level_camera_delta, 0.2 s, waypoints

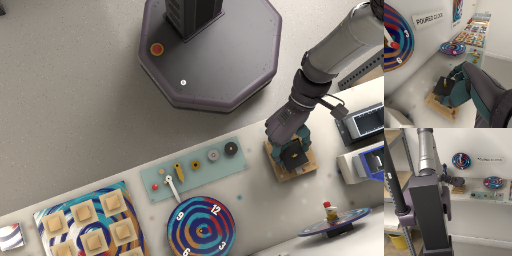R 236 1250 96, 28 81 -52, -87 -1 -49, 34, tips 15 12 124, 15 77 125, 6 45 63, -10 43 56, -22 42 51. Base. Camera 1320, 1 99 13, 100 -1 0

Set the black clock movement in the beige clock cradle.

R506507511500512500484t501518498i502482497m500500500r500500500l500500500 B500500500
